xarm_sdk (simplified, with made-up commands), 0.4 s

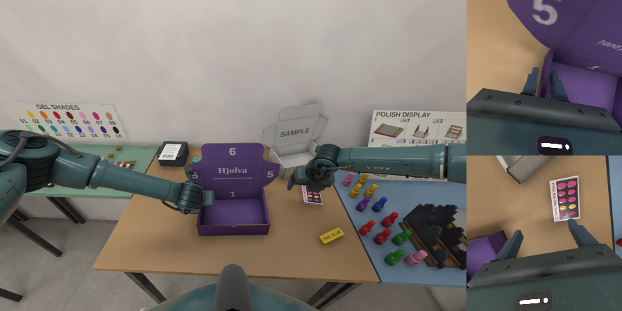R 542 -255 919, 31 -2 -95, -10 -99 -1, 91. L 516 116 881, 54 1 -84, 2 -100 1, 24. Base. Head 0 40. Camera 115 0 1433, 76 0 -64, 0 -100 0
right.set_servo_cartesian([542.1, -255.2, 918.6, -179.4, -18.0, -6.0])
right.set_gripper_position(702)
left.set_servo_cartesian([516.0, 115.8, 880.9, 179.6, -32.8, 1.5])
left.set_gripper_position(188)
base.move(0.0, 0.0, 0.0)
head.move(-0.1, 40.1)

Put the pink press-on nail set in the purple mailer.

right.set_servo_cartesian([586.1, -315.7, 897.5, -180.0, -9.3, -9.7])
left.set_servo_cartesian([517.6, 114.4, 939.8, 177.9, -23.7, 11.0])
base.move(-0.2, 0.1, 0.0)
